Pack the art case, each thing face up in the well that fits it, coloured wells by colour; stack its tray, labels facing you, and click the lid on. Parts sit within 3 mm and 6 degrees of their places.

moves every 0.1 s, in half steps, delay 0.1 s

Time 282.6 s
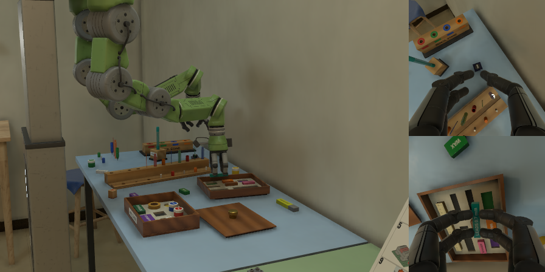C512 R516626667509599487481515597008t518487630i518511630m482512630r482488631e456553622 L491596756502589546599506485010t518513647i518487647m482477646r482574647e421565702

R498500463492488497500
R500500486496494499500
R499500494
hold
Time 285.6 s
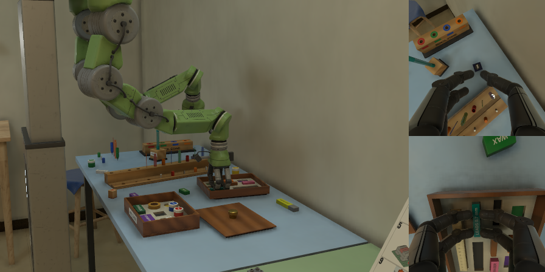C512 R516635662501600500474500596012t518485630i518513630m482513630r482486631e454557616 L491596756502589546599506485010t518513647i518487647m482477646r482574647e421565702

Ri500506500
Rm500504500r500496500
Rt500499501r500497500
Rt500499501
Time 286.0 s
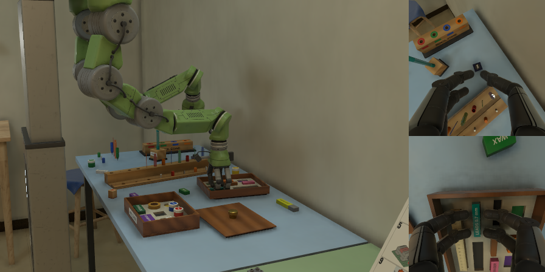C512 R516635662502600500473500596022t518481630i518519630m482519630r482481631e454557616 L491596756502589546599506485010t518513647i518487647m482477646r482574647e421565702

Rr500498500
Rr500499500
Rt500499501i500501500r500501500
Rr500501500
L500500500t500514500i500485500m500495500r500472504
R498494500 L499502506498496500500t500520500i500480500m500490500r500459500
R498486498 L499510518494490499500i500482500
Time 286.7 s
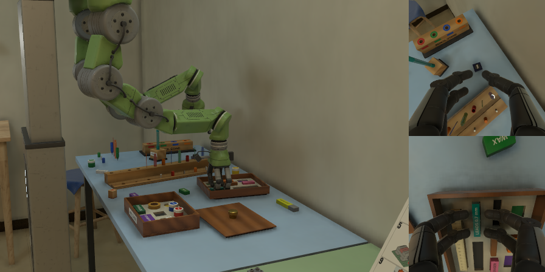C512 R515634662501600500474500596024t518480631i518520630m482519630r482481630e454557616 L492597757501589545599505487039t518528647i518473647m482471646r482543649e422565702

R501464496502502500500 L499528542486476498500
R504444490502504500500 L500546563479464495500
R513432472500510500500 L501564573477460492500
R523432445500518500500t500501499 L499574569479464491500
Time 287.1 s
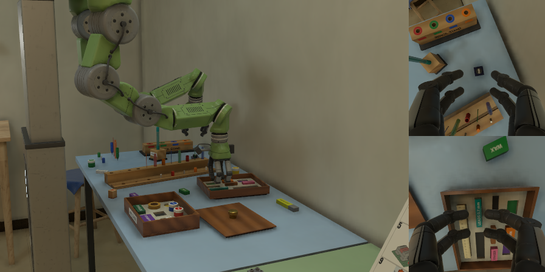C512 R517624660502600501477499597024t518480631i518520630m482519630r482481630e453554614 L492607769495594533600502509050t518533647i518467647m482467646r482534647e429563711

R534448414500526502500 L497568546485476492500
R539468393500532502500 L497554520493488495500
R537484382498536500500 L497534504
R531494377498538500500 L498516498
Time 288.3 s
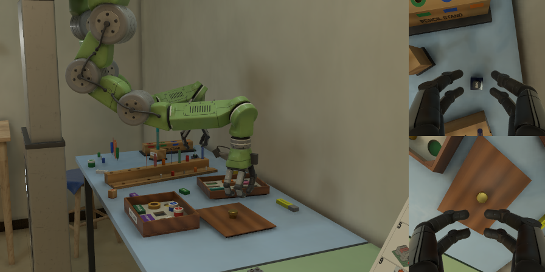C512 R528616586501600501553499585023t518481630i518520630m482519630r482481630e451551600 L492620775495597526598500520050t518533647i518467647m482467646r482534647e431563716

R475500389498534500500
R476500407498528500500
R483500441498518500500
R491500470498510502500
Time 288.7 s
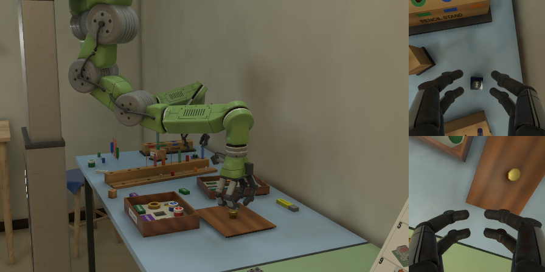C512 R524616567501600500569499572023t518481630i518520630m482519630r482481630e451551596 L492620775495596526598500520050t518533647i518467647m482467646r482534647e431563716

R496500489
R497500495
hold
R498498500
hold
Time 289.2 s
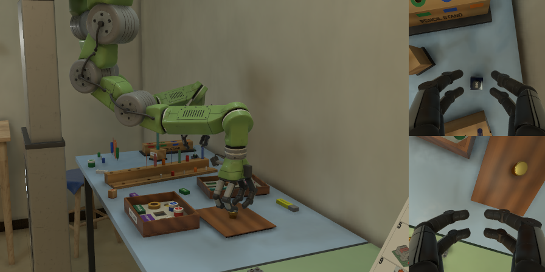C512 R523616565501600499570500571023t518481630i518520630m482519630r482481630e452551596 L492620775495596526598500520050t518533647i518467647m482467646r482534647e431563716

hold
hold
hold
L498500502
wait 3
L498508502
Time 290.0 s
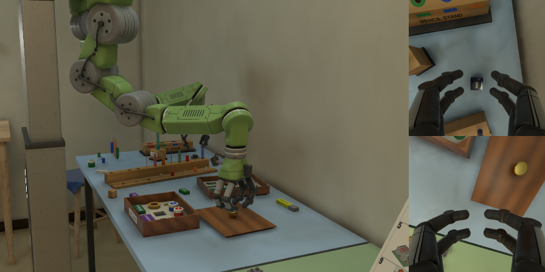C512 R523616565501600499570500571023t518481630i518520630m482519630r482481630e452551596 L492620775495596526598500520050t518533647i518467647m482467646r482534647e431563716

L498520502
L498538502
L496550501
L496544501
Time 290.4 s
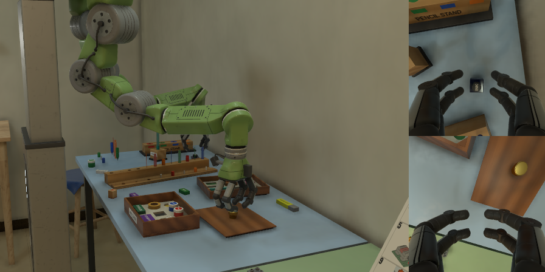C512 R523616565501600499570500571023t518481630i518520630m482519630r482481630e452551596 L491628775495597526598500520050t518533647i518467647m482467646r482534647e431564716

L498526500
L498510500
hold
L498500500
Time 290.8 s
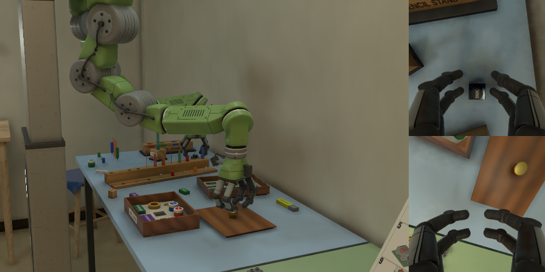C512 R523616565501600499570500571023t518481630i518520630m482519630r482481630e452551596 L491631776495596526598500520050t518533647i518467647m482467646r482534647e431564716

hold
Lt500490500i500509500m500508500r500491500
Lt500483500i500509501m500509501r500490501
Lt500483500i500509501m500509501r500490501
Lt500489500i500510500m500510500r500489500
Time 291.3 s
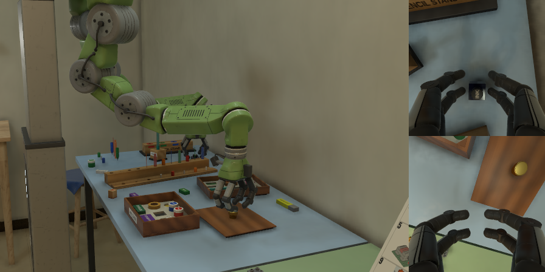C512 R523616565501600499570500571023t518481630i518520630m482519630r482481630e452551596 L491631776495596526598500520031t518521647i518474647m482474647r482526647e431564716

Li500511499m500511499r500489499
Li500510499m500511499r500487498
Lm500512498
hold
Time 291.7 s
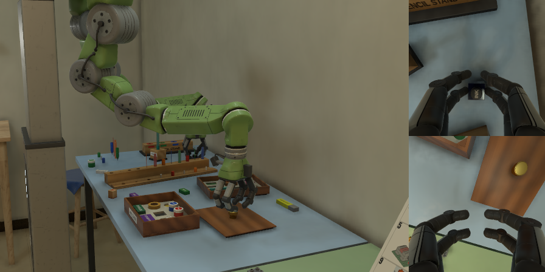C512 R523616565501600499570500571023t518481630i518520630m482519630r482481630e452551596 L491631776495596526598500520012t518513647i518485647m482477648r482522649e431564716

hold
hold
L498494500
L498484500
L498462500
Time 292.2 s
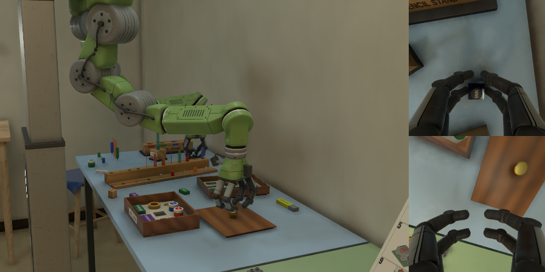C512 R523616565501600499570500571023t518481630i518520630m482519630r482481630e452551596 L491631776495597526598500520010t518513647i518487647m482477649r482522649e431564716

L498440498
L499420492
L499410480
L502410450500498500500
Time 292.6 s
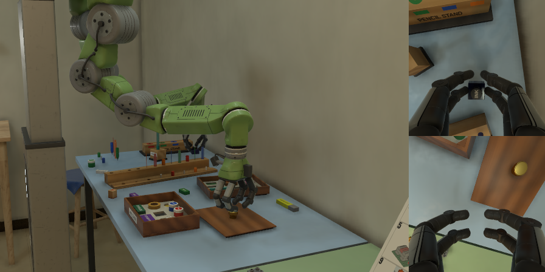C512 R523616565501600499570500571023t518481630i518520630m482519630r482481630e452551596 L491615774495596526598499520010t518513647i518487647m482477649r482522649e430563715

L505416416502496500500
L507436390502494500500
L508456374502494498500
L506478369502494498500
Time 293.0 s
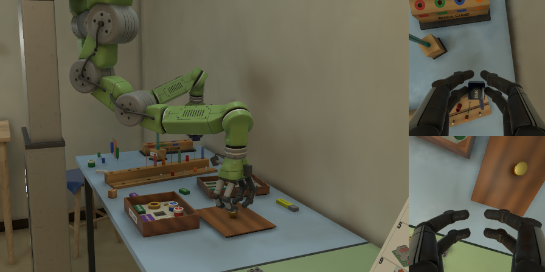C512 R523616565501600499570500571023t518481630i518520630m482519630r482481630e452551596 L493601755496596528597498523010t518513647i518487647m482477649r482522649e427563706

L506492369502494500500
L509500368502494500500
L509502368502494498500
L509502368500494498500
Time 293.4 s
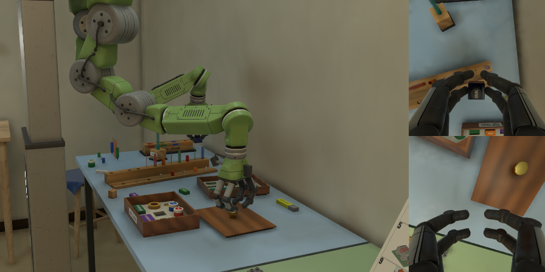C512 R523616565501600499570500571023t518481630i518520630m482519630r482481630e452551596 L495599727496595530596496527010t518513647i518487647m482477649r482522649e425563697

L506500369500494498500
Re500502500 L507500367502494498500e508474463
L507502367502494498500
L507500367502494498500
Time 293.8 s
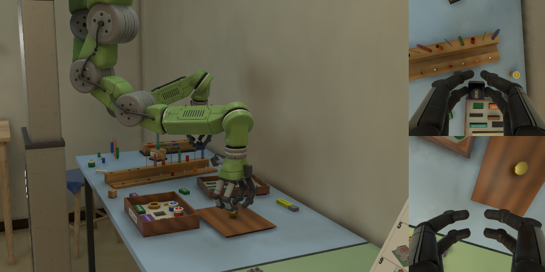C512 R523616565501600499570500571023t518481630i518520630m482519630r482481630e452551596 L497599699496595532595494531010t518513647i518487647m482477649r482522649e426559689

L506502369502494498500
L508500370500494498500
L506502369500494498500
L506510369502494498500
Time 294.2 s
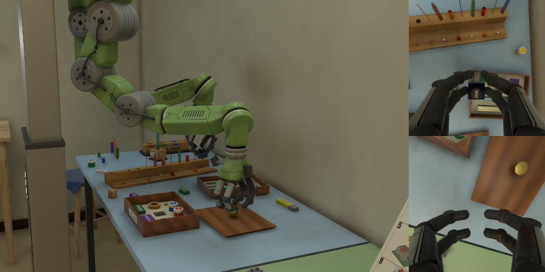C512 R523616565501600499570500571023t518481630i518520630m482519630r482481630e452551596 L499600671495594534593492535010t518513647i518487647m482477649r482522649e433556678

L506522371502494498500
L506538384500496498500
L503548403500496498500
L502540436
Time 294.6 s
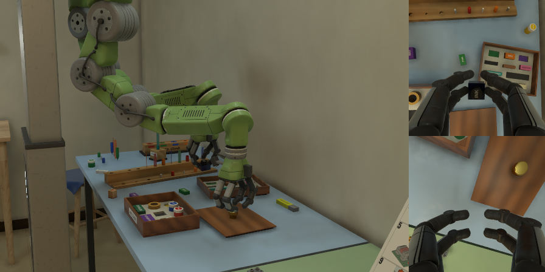C512 R523616565501600499570500571023t518481630i518520630m482519630r482481630e452551596 L501606646494593537592490538010t518513647i518487647m482477649r482522649e441554664

L499524465
L498510489
L496502499
L498500502498500498500
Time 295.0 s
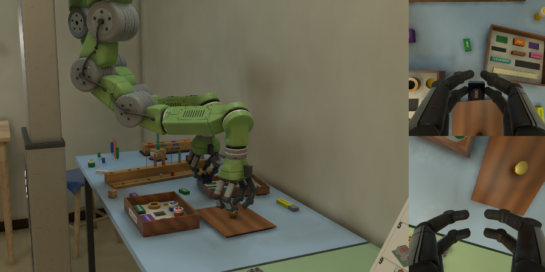C512 R523616565501600499570500571023t518481630i518520630m482519630r482481630e452551596 L501611639495593537592490539010t518513647i518487647m482477649r482522649e442553662

hold
L498498500
B499500500
B493497500
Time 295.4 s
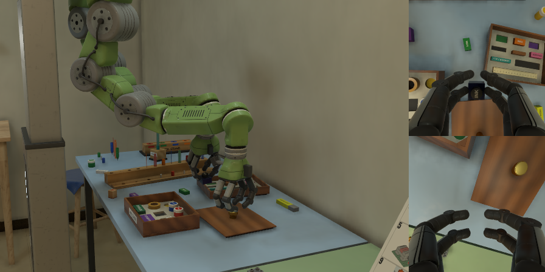C512 R523616565501600500570500571023t518481630i518520630m482519630r482481630e452551596 L501611639495593536591490539010t518513647i518487647m482477649r482522649e442553662

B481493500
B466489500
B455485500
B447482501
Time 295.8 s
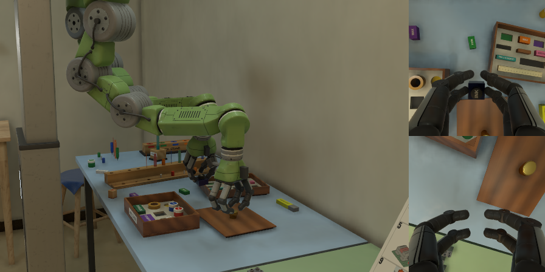C512 R514616557500600499570500571023t518481630i518520630m482519630r482481630e441551587 L492612630495593536591490539010t518513647i518487647m482477649r482522649e431554653

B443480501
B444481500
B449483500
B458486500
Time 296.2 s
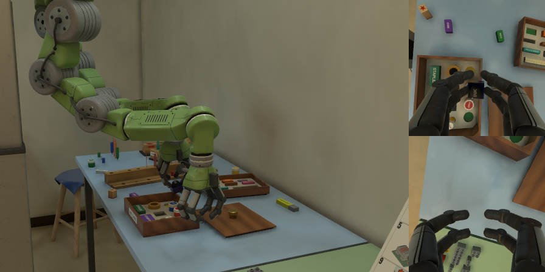C512 R496616541501600500570499571023t518481630i518520630m482519630r482481630e423551570 L474611614496593537591489539010t518513647i518487647m482485647r482514647e413553636

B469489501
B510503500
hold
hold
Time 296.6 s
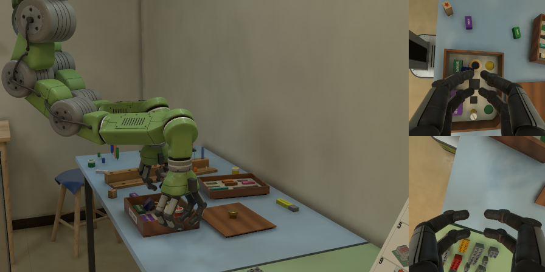C512 R490615537502600501570498571023t518481630i518520630m482519630r482481630e422551569 L468610610497593537591488539010t518513647i518487647m482488646r482511646e412553635

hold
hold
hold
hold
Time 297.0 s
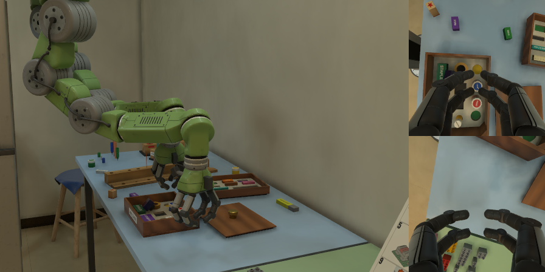C512 R495616540500600499570500571023t518481630i518520630m482519630r482481630e421551570 L472612613495593536591490539010t518513647i518487647m482488646r482511646e411554635

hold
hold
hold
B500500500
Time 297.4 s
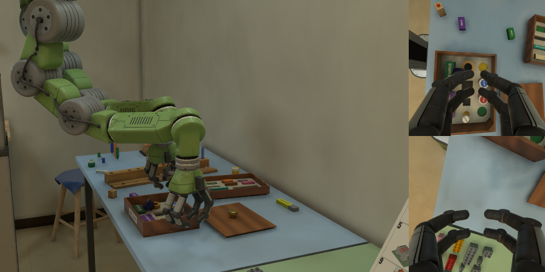C512 R493616538501600500570500571023t518481630i518520630m482519630r482481630e421551569 L471611612495593536591489539010t518513647i518487647m482488646r482511646e411554635

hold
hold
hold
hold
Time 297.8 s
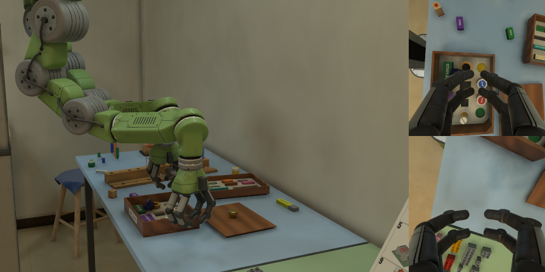C512 R493616538501600500570500571023t518481630i518520630m482519630r482481630e421551569 L470611611495593536591489539010t518513647i518487647m482488646r482511646e411554635

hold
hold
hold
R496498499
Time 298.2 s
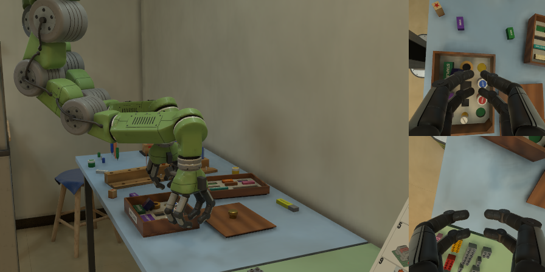C512 R493616539500600499570500571023t518481630i518520630m482519630r482481630e421551569 L471611612495593536591490539010t518513647i518487647m482488646r482511646e411553635

hold
L494498499t500503500i500497500m500496501r500505501
L486498500t500508500i500491500m500490501r500511501
L470500499t500513500i500486500m500485501r500516501
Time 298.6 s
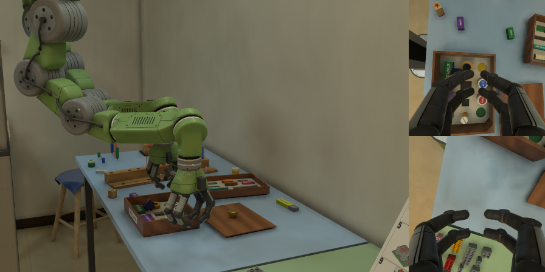C512 R493616538501600500570500571023t518481630i518520630m482519630r482481630e421551569 L470611611495593536591489539013t518515647i518486647m482487646r482513646e410554635

L444500497t500516500i500483500m500482500r500518500
L428504495t500517500i500482500m500482500r500518500
L440508495
L464512496
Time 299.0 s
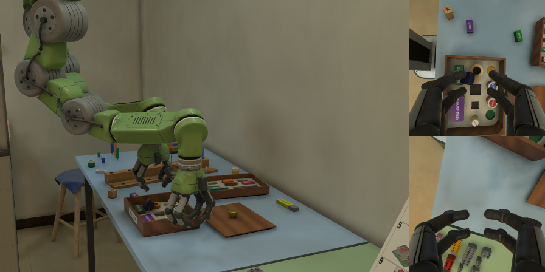C512 R493616538501600500570500571023t518481630i518520630m482519630r482481630e421551569 L458612610496593536591489539055t518536647i518465647m482465647r482535647e402559638

L484510499
L494506501
hold
hold
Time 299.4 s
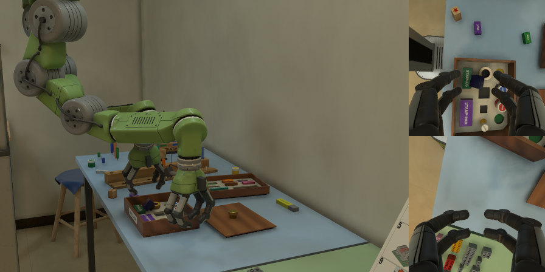C512 R493616538500600500570500571023t518481630i518520630m482519630r482481630e421551569 L456614610495593536591489539060t518538647i518462647m482462647r482538647e400560638

hold
hold
Lt500503500i500497500m500502500r500498500
Lt500519500i500483500m500505500r500495500
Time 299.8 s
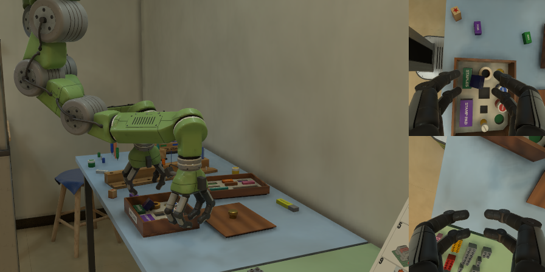C512 R493616538501600500570500571023t518481630i518520630m482519630r482481630e421551569 L456614610495593536591489539060t518538647i518462647m482462647r482538647e400560638

Lt500513501i500485500
Lt500518499i500483499
Lt500521496i500483497
Lt500520496i500483497
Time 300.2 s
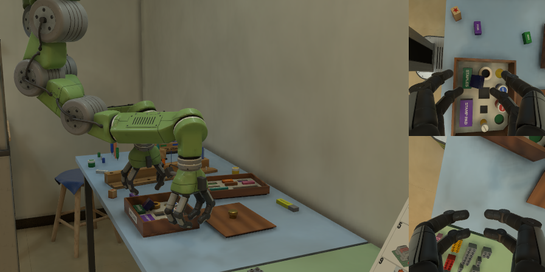C512 R493616538501600500570500571023t518481630i518520630m482519630r482481630e421551569 L456614610495593536591490539097t518557647i518444647m482467647r482533647e401560638

Lt500515496i500483495
Lt500511497i500486496
Lt500509498i500489497
Lt500508498i500492498
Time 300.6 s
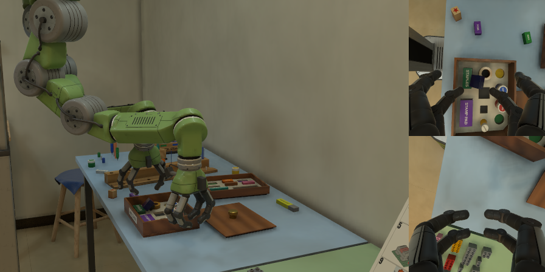C512 R493616538501600500570500571023t518481630i518520630m482519630r482481630e421551569 L456614610495593536591490539126t518578642i518425642m482467647r482533647e400560638

Lt500508497i500493498
Lt500509496i500493498
Lt500508496i500493498
Lt500508496i500494498
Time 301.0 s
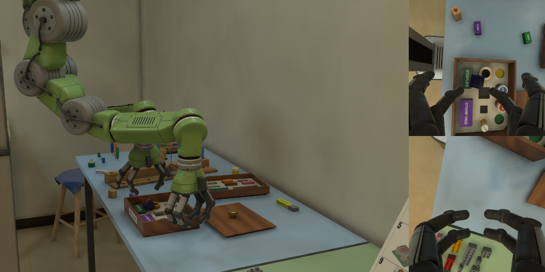C512 R493616538501600500570500571023t518481630i518520630m482519630r482481630e421551569 L456614610495593536591490539126t518589638i518415639m482467647r482533647e400560638

L498498502498504500500t500507496i500493497
L498498502494512497500t500508494i500493496
L500498502488528496500i500493496
L501498504481544495500t500502498i500493496
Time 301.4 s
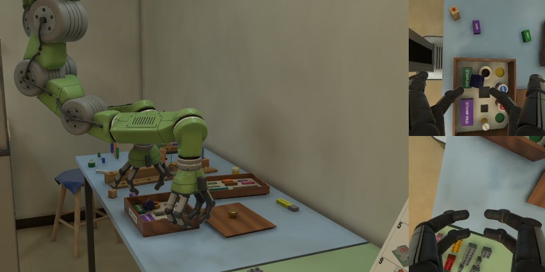C512 R493616538501600500570500571023t518481630i518520630m482519630r482481630e421551569 L456614610498594534594490533126t518599632i518407636m482467647r482533647e398562640

L503498507473558494500i500495497
L505498507468568495500i500497498
L507498507467572501500t500499500
L509498506467572505500i500499499
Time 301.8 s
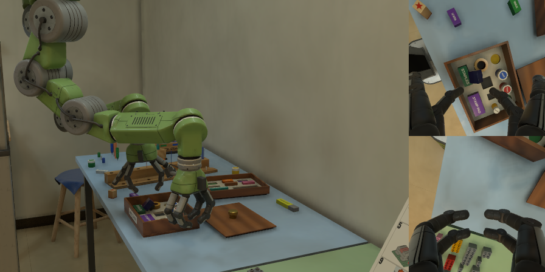C512 R493616538501600500570500571023t518481630i518520630m482519630r482481630e421551569 L458614610512599511599489491126t518600631i518400631m482467647r482533647e390567650

L509500506466574509500i500499499
L509500506468574513500t500499501i500498499
L511500506471572518500i500497498
L512498504472572522500i500499499
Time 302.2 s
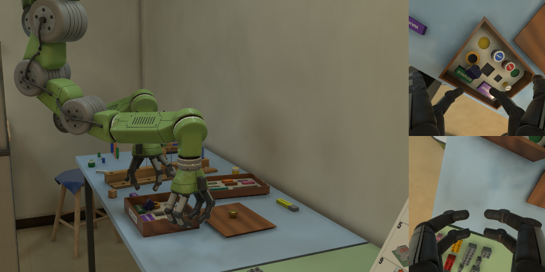C512 R493616538501600500570500571023t518481630i518520630m482519630r482481630e421551569 L460614611502599483581489443126t518599632i518400631m482467647r482533647e393567655

L512498502476574525500i500501501
L512500502480572525500i500500499
L512506502484564524500t500500499
L508512501489552520500
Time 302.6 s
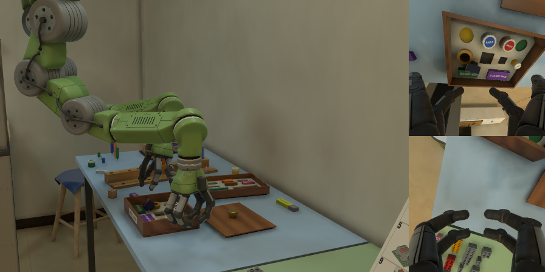C512 R493616538501600499570500571023t518481630i518520630m482519630r482481630e421551569 L462614611471592474544488411126t518598632i518400632m482467647r482533647e409559652

L504514501494534513500i500495496
L500514502497518508500t500500501
L498510502500508502500t500499502
Lt500500501i500498498
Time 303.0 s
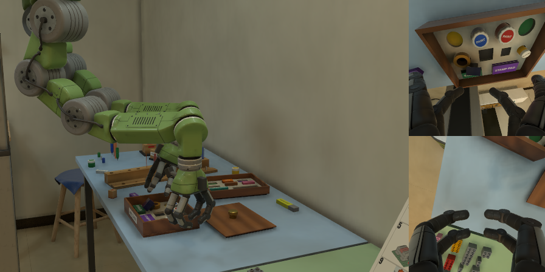C512 R493616538501600500570500571023t518481630i518520630m482519630r482481630e421551569 L463617611457587478524487404126t518598632i518399631m482467647r482533647e417554650

Lt500501499
hold
L498500502500500500500i500498498
Lt500499500i500497497
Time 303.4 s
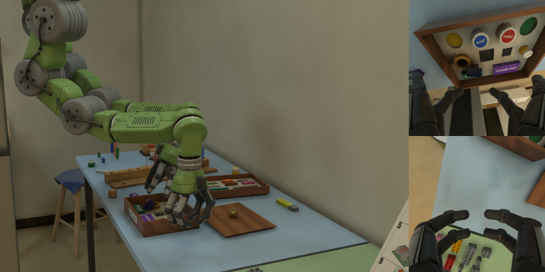C512 R493616538501600500570500571023t518481630i518520630m482519630r482481630e421551569 L463617611457588478523488404126t518599632i518400632m482467647r482533647e417554649

hold
L498502502498498500500
L497508504494496499500
L499522506492494497500
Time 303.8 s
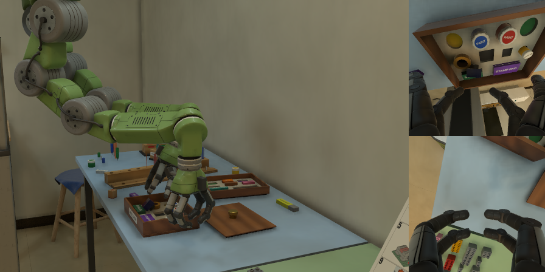C512 R493616538501600500570500571023t518481630i518520630m482519630r482481630e421551569 L463618611457587476524486404126t518598632i518400632m482467647r482533647e417555650

L501534506492494497500t500499501
L501540504
L500538502498498500500
L498528502t500501500
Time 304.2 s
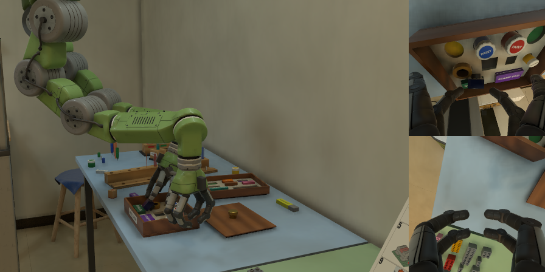C512 R493616538501600499570500571023t518481630i518520630m482519630r482481630e421551569 L464627612459587472527482405126t518597633i518400632m482467647r482533647e417555651

L498514502
L498504502t500501499
Lt500501499
hold
